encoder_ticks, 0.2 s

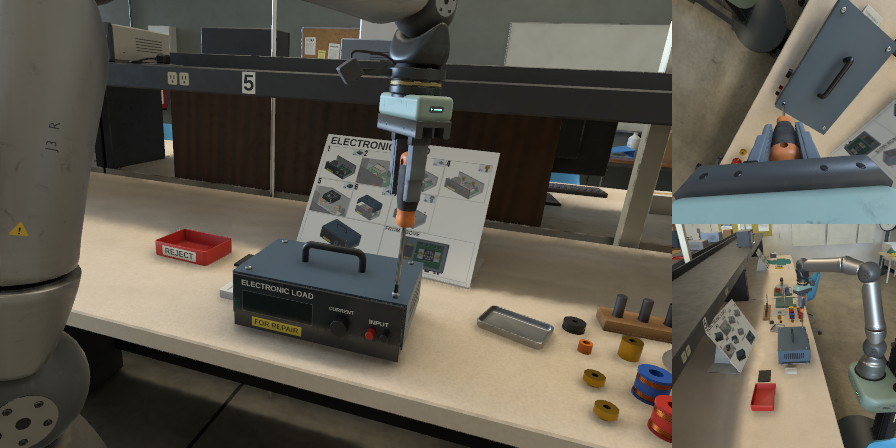R joints 32 7 -8 90 1 84 -166, 385 -280 260, 0 0 -100, 81 59 0, 32. Torso joints 442. Base. Camera -194 -362 388, 91 28 -30, 31 -95 6
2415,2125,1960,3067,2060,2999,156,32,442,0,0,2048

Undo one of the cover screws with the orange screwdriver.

2411,2128,1958,3041,2061,3023,198,22,442,0,0,2048
